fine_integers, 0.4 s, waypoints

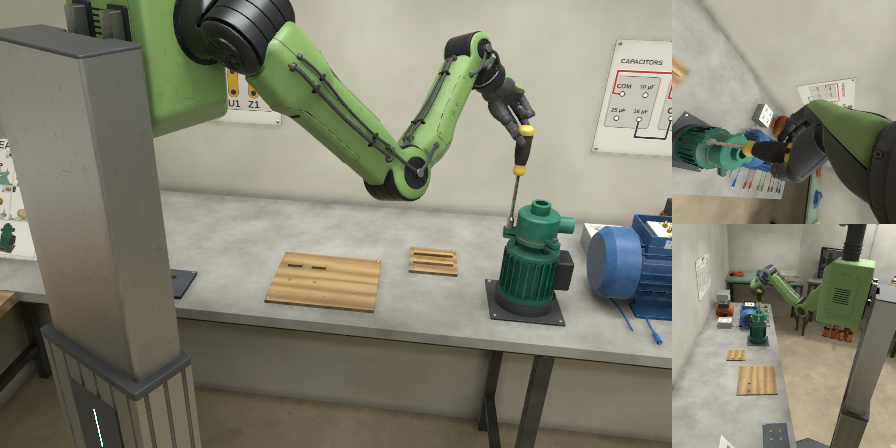R 610 -391 384, 4 -62 -78, 98 19 -10, 34, tips 15 22 124, 24 71 125, 6 72 125, -10 40 66. Base. Camera -530 -760 767, 72 52 -46, 60 -80 2
60983,-39072,38384,16242,20334,-6741,3386,1515,2245,12421,2366,7103,12527,635,7158,12496,-973,3995,6552,0,0,0

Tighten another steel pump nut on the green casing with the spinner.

60947,-39100,38465,17420,20321,-6599,1525,1515,2644,12421,2379,6788,12551,635,6758,12496,-975,4016,6493,-2,-1,3
